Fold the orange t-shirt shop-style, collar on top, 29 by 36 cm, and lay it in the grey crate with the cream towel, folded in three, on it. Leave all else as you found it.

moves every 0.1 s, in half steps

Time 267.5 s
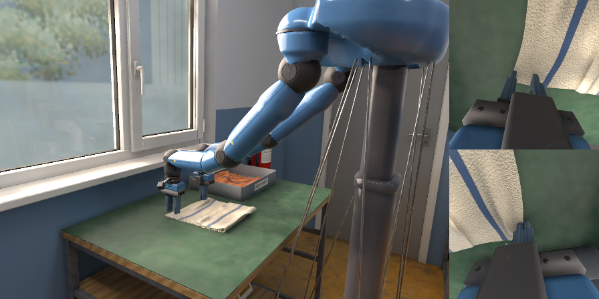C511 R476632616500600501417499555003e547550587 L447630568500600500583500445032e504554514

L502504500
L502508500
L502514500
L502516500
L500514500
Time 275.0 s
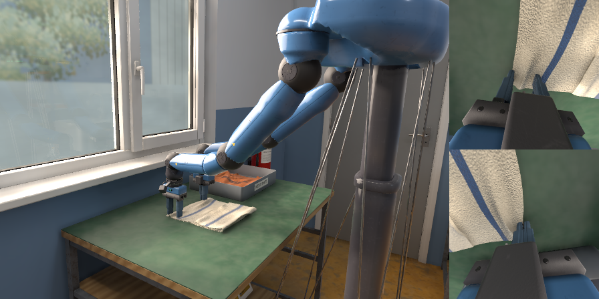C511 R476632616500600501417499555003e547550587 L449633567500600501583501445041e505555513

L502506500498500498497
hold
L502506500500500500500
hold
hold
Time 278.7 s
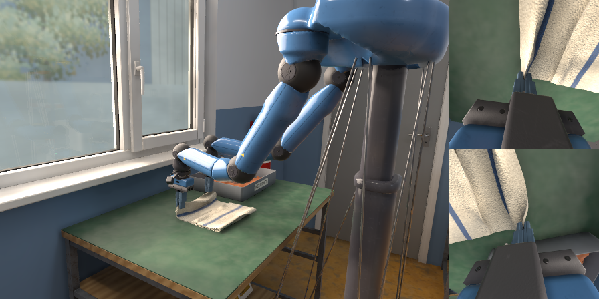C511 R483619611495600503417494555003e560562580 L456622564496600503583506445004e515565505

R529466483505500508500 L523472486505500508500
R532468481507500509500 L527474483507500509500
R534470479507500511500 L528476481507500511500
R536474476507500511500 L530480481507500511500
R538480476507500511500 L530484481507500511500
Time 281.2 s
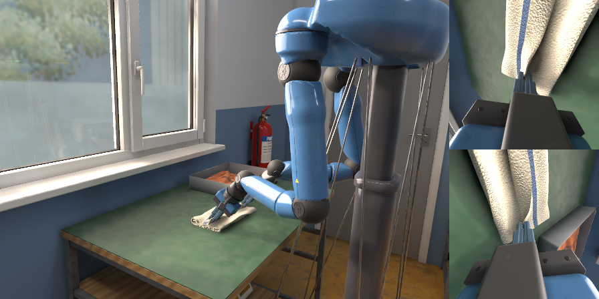C511 R524626586449579534434438543003e633574560 L489626543449579534566561457004e559575454

hold
hold
R500498502500500500523 L500500500500500500522
hold
R500500500
hold
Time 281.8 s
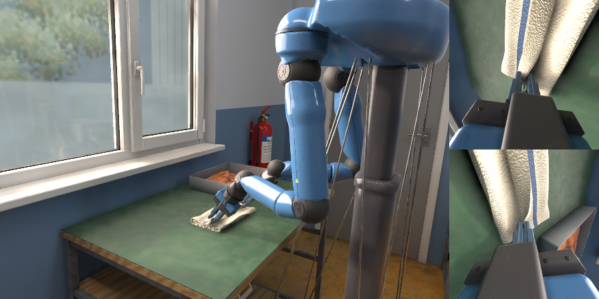C511 R524626586449579534434439543003e633574560 L489626543449579534566561457021e559576454

hold
hold
hold
hold
hold
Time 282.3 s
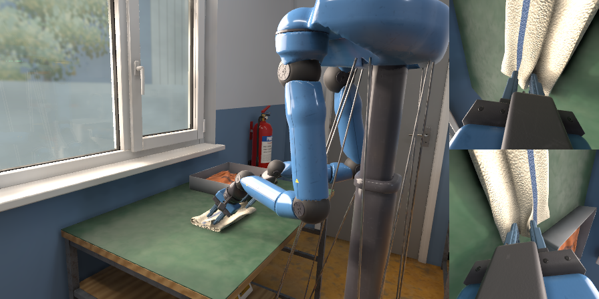C511 R524626586449579534434438543026e633574560 L489626543449579534566561457026e559575454

hold
R502498498500500498500 L502498498
R506494495497500494500 L506494495498500496500
R509490493493500491500 L513490493493500491500
R513486491491500487500 L517486490490500485500
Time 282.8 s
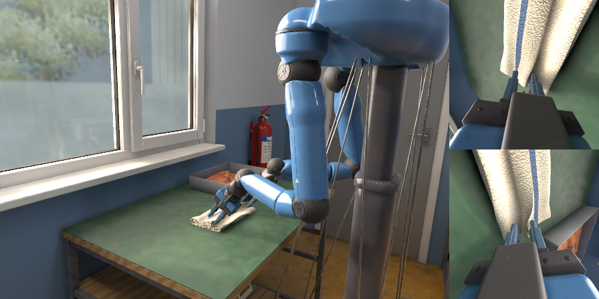C511 R525625585452582532432442545026e633574560 L491625542452582532568558455026e559576454

R515486490488500483500 L519484490488500481500
R515484490486500479500 L519484490486500479500
R513484493484500475500 L519484488484500477500
R511484493483500473500 L519484488484500475500
R507486493486500477500 L517486490484500475500
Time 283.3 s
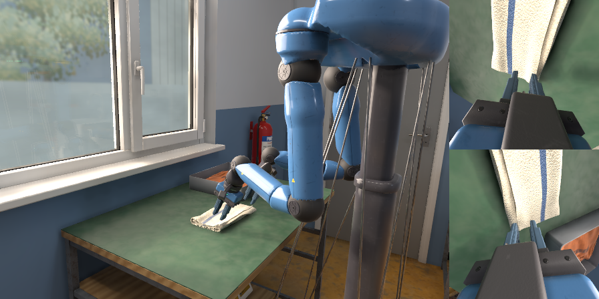C511 R529620582470593520422464551026e625576559 L496621539470593520578537449026e556577460

R506488495488500479500 L514488495486500479500
R506492497490500483500 L508492497490500483500
R504494500493502489500 L506494497493500489500
R500496500495500492500 L504496500495500494500
R500500500
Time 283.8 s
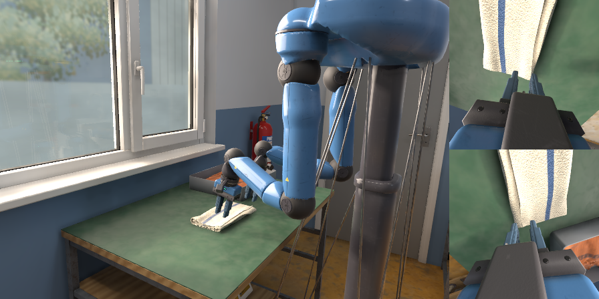C511 R530618582483598512418479554026e617577560 L498618538482598512582521446026e553578466

R500500500
hold
hold
R500504500498502500530 L500504500498500498530
R498510500498502498500 L500508500498500496500
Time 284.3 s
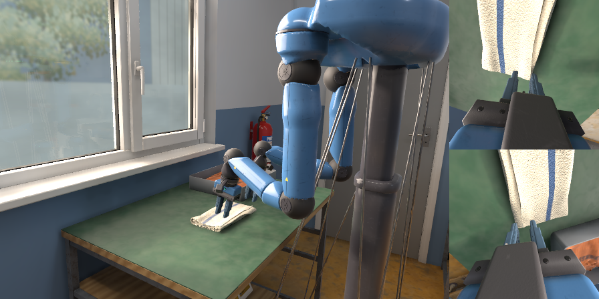C511 R530619582483598511419480555026e617577560 L499619538484598511582520446026e552578466

R498516502497500494500 L500514500497500494500
R498520502495500492500 L502520500495500492500
R498524502495500494500 L502526500495500494500
R498528500498500496500 L500528500498500496500
R498530500 L500530500
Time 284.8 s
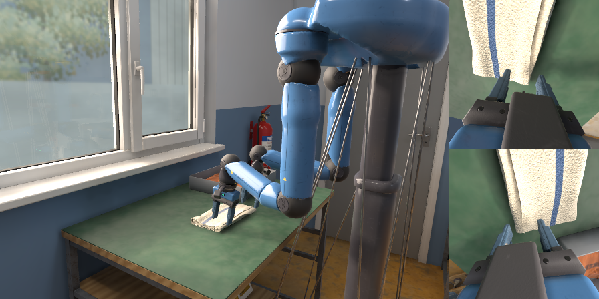C511 R529626582488599508418486555056e614578561 L499626538488599508583514445056e551578468

R498528500 L502528500
R500524500 L502526500
R500522500 L500522500
R500518500 L498516500
R500510500 L500510500
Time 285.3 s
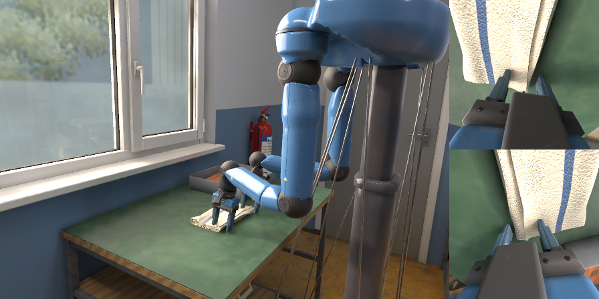C511 R529632582488599508418486555056e614578561 L499632538488599508583514445056e551578468

L500504500
R500502500
hold
hold
R500502500498500500476 L500502500500500498476
hold
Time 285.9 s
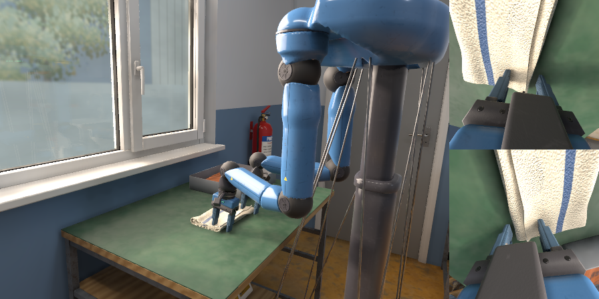C511 R529632582488599508418485555056e614578560 L499632538489599509583514446056e551578468

hold
R500500500
L500502500498500500500
L500502498498500500497
hold
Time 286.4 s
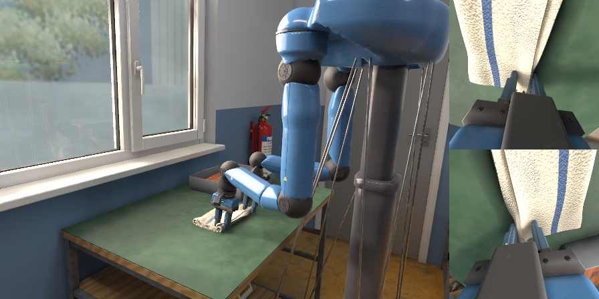C511 R529632582487599508418485555032e614578560 L499632538488599508583514445030e551578468

hold
hold
R500504502500500498500 L498502500
R498504502
R498504502 L496504502
R498504502500500498500 L494504503
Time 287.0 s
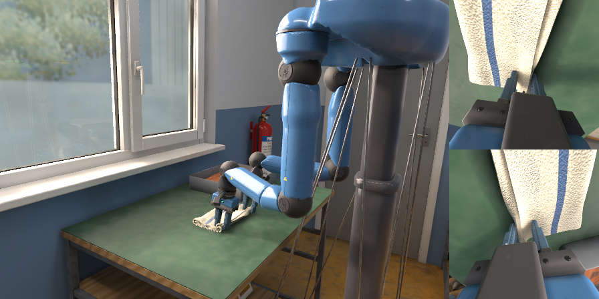C511 R529632582488599507418486555032e614578561 L498632538488599508583514445030e551578468

hold
R498504502
hold
hold
R500504502500500500490 L498502500500500500490
R500504502500500500490 L498504500500500500490
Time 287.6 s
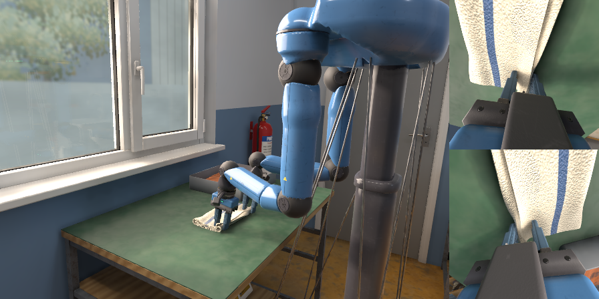C511 R528632582488599507418486555032e613578561 L498632539488599508583514445030e551578469

R500504502500500498490 L498504500500500500490
hold
R500506502500500498490 L498502500498500500490
R502504500500500500490 L500504500498500498490
R502504500500500500490 L500504500500500498492
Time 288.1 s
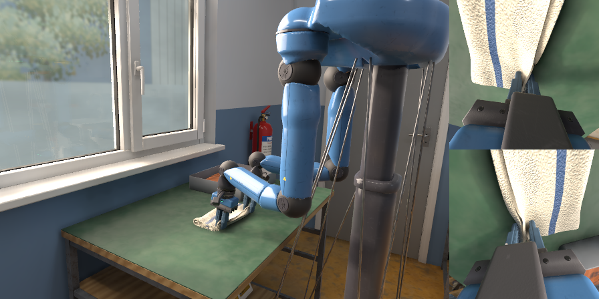C511 R528632582488599508418486555023e613578561 L498632539489599508583514445011e551578469

L500504500500500500493
L500506500500500500494
R502506502498500498493 L502508500500500498495
R502506502500500498493
R502506500500500498495 L500508498498500500500
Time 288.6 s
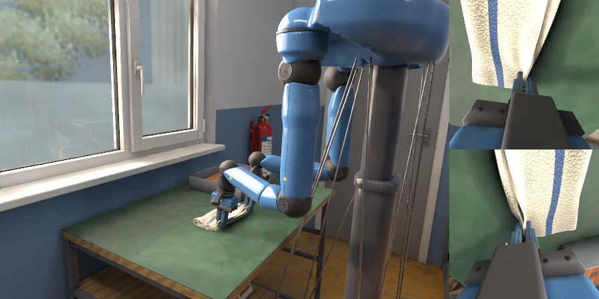C511 R528632582488599507417486555008e613578561 L498631539489599509583514446008e551578469

R502506500500500498495
hold
hold
R500506502 L500506500
hold
R498506504 L498506500
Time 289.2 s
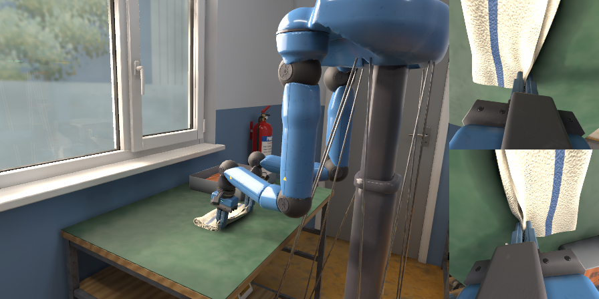C511 R528632582488599507417486555008e613578561 L498631539488599509583515445008e551578469

R496504504 L496506502
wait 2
L498506500
hold
L498504500
R498496504 L496496502
R496484504500500502500 L494486503500500502500
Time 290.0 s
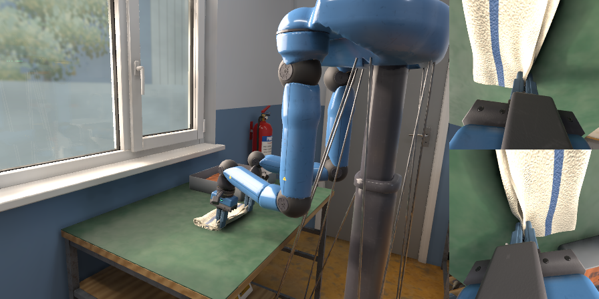C511 R528631583489599507417487555008e612578561 L497631539489599508583514445008e550578470

R490468505502500504500 L492470505502500504500
R489454507504500504500 L491454509502500504500
R483442510505500506500 L485442513503500506500
R477436514505502508500 L479436516505500508500
R472438519505502508500 L472438519507498509500
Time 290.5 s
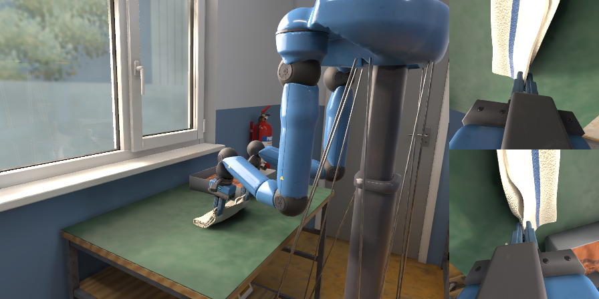C511 R524618585484598510418481554007e609578562 L494618542484598511582519446007e548578472

R466440523507500509500 L466440521507498509500
R462442526507500509500 L462442524505500510500
R462446526507500509500 L460444524505500510500
R462446526507500509500 L460446526505500510500
R460446526505500510500 L460446526507500509500
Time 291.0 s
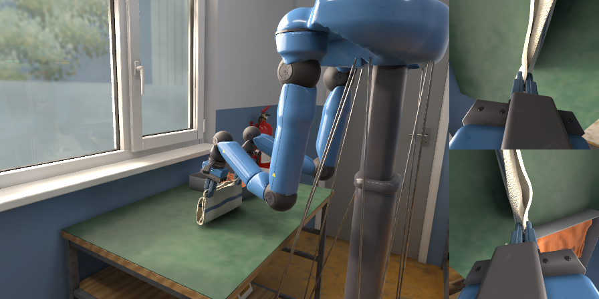C511 R514602592476596516420471553007e599577564 L483602548476596516580529447007e542577481

R460446526505500508500 L460446526507500509500
R458446526507500507500 L460446526505500510500
R458448526507500509500 L458448526505500508500
R459450528505500510500 L457448528505500508500
R457450530505500508500 L457448528505500510500
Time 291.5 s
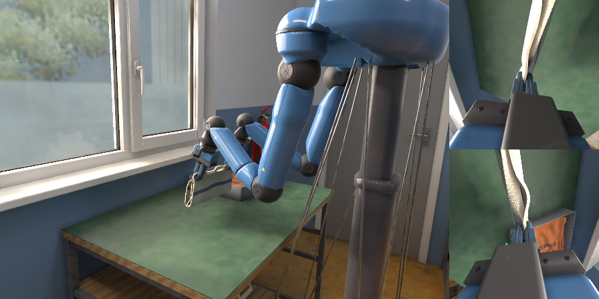C511 R502588599469593520423463551007e586575568 L472587556469593521577537449007e533574491

R457450530505500508500 L459452528505500510500
R460456526505500508500 L460458526505500508500
R466462521505500506500 L466462521505500506500
R475472516504500504500 L475472514
R485482511502500504500 L485482510502500504500
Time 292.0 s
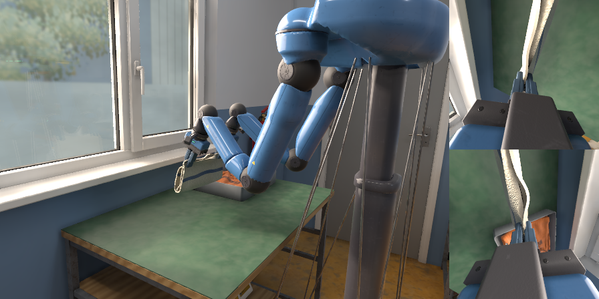C511 R492577606464591523424458550007e575571573 L462576562465590524575543450007e525570499

R494492505 L492492505
hold
L502498500
hold
hold
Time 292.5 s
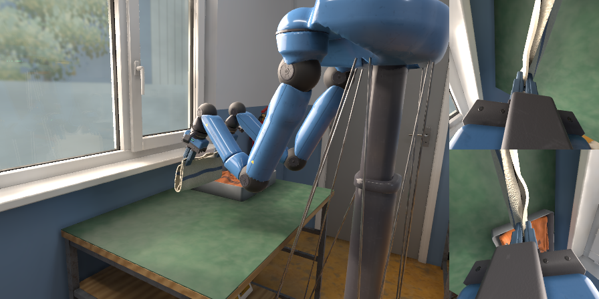C511 R492576607464590523425457550007e574571573 L461575563464590524575544450007e525570500

hold
hold
hold
hold
hold
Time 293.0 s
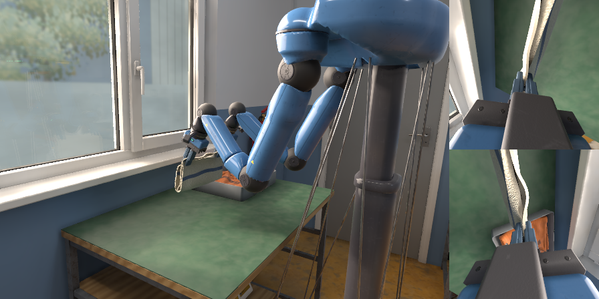C511 R492576607464590523425457550007e574571573 L461575563464590524575544450007e525570500

hold
B500498500
B500492500
B500482500
B500472500
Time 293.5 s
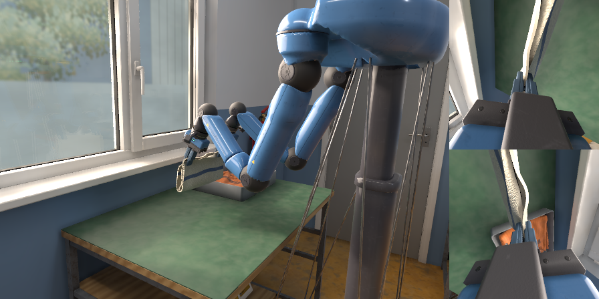C511 R493576609464590524425457550007e576571576 L463575565464590525575544451007e527570503

B500462500
B500455500
B499449500
B499446499
R500498500 B500444499
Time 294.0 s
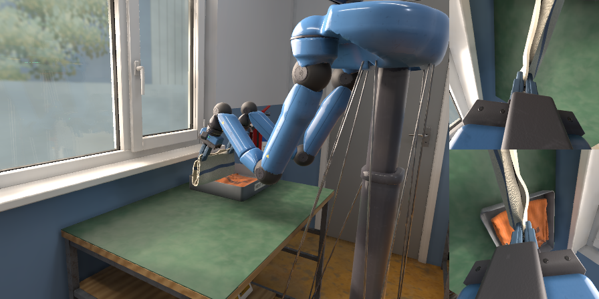C511 R508576631464590523425457550007e590571597 L478575588464590524575544450007e541570524

B500444500
B500444500
B500447500
B500453500
B499460500
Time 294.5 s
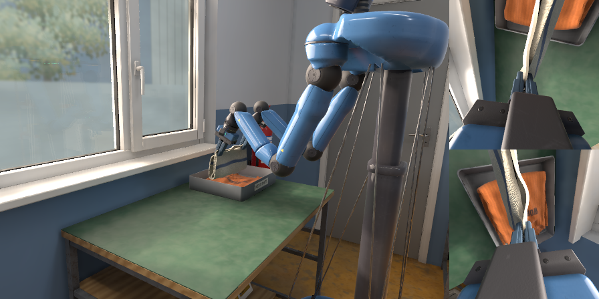C511 R524576657464590523425457550007e606570622 L494575613463590524575544450007e557570549

B499468499
B500477500
B500486500
hold
hold
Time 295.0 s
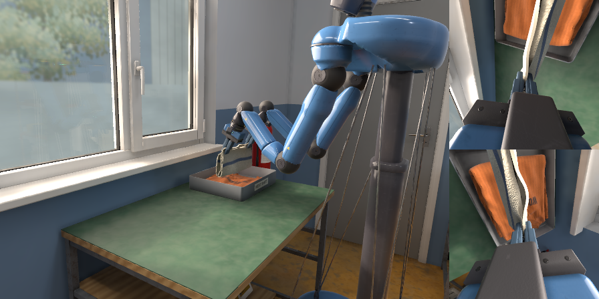C511 R531576666464590523425457550007e613570631 L501575622464590524575544450007e563570558

hold
hold
hold
hold
hold
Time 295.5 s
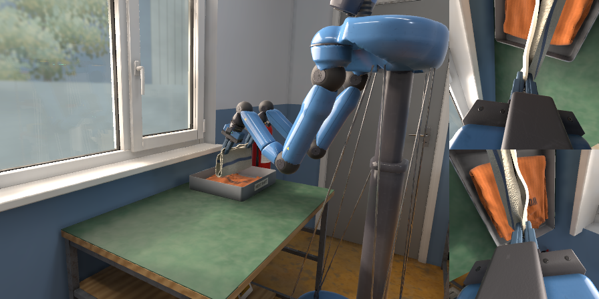C511 R531576665464590523425457550007e613570631 L500575621464590525575544450007e563570558

hold
hold
hold
hold
hold
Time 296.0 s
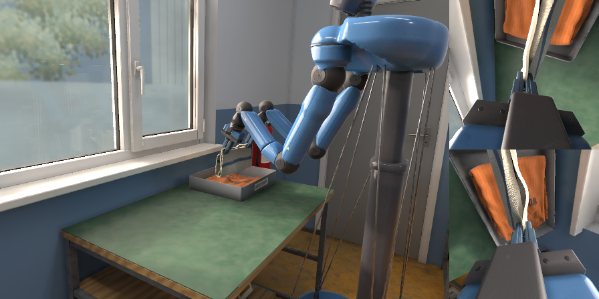C511 R530576665464590523425457550007e613570631 L500575621464590525575544450007e563570558

R499500508 L499500508
R498500516 L498500516
R495500529 L495500529
R492500537 L492500539
R490504545 L490502545500500500500
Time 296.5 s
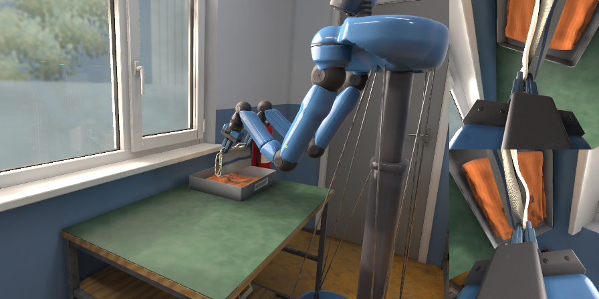C511 R529576671464590523425457550007e611569634 L499576627464590524575544450007e562568562

R489504551 L489504551
R487506553 L487506553500500500500
R487506552 L485508554
R485508552 L485508554500500500500
R485508554502500500500 L485510552
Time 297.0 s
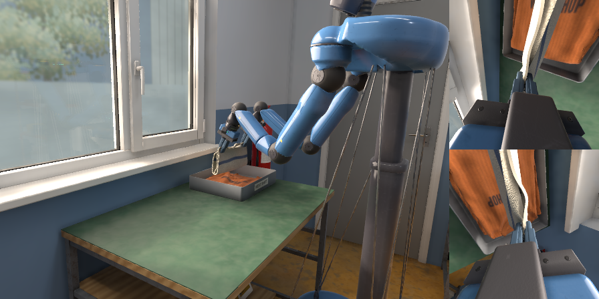C511 R526578685464590523425457550007e608566640 L495578642465591523575542450007e557562571

R483510552 L485510552
R483510550500500500500 L485512552500500500500
R483512550 L481512550
R481514550 L479514550
R481518550 L481516548
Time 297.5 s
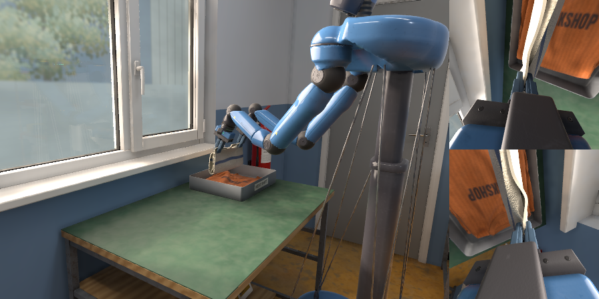C511 R521582700465591523424458550007e603562647 L490582656465591523576542450007e553554580

R478520546500500500500 L480520546
R480522544 L480524544500500500500
R484528540500500500500 L482528540
R489538531500500498500 L489538531500500498500
R496544522500500498500 L496546520
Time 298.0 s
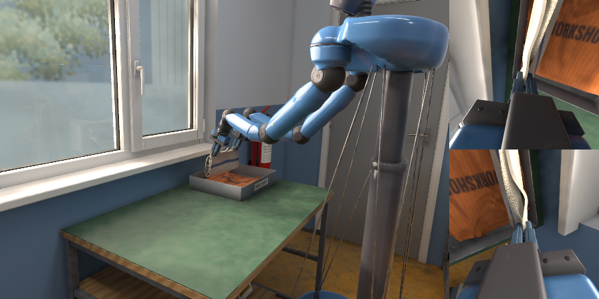C511 R516590711466592522424460551007e599556654 L485590668466592522576540449007e549545589

R509544505 L508542503500500500500
R521536488500500500500 L521536488500500500500
R536526476 L534528477
R543520472 L543522470
R543522470502500502500 L545522470
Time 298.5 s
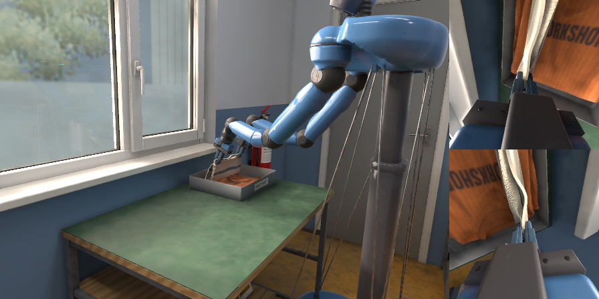C511 R522600709467592521423461551007e605562650 L492600665467592522577540449007e554552584

R541526472502500504500 L542526474500500502500
R540530474502500504500 L538530474502500504500
R536532476 L536532474502500504500
R534536479502500504500 L534536477502500504500
R532540479503500506500 L532540479502500504500
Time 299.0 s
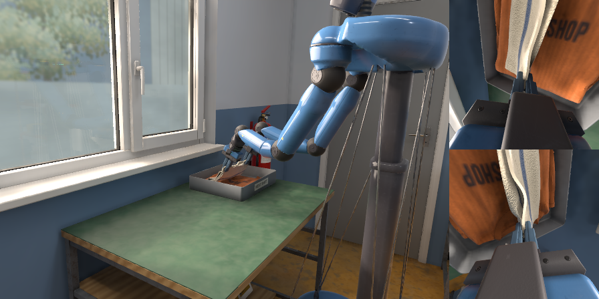C511 R533608702464590523424457550007e617570641 L502608658464591523575542450007e562562575

R528544481503500506500 L528544481503500506500
R523544486505500506500 L525544484503500506500
R519542488 L519542488502500504500
R513538491502500502500 L511538493502500504500
R508528495 L506530495
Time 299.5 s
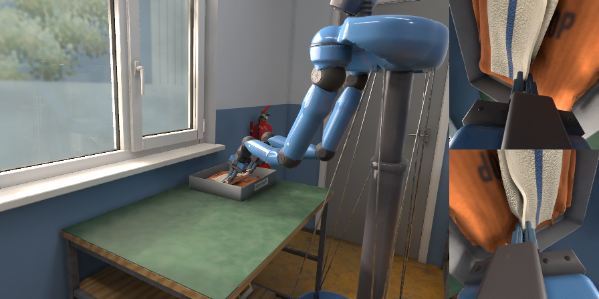C511 R539620698461589525426454549007e626574635 L508620654461589525574546451007e568567568

R504518498502500502500 L504518498
L502508498
hold
R500498500
R500500500
hold
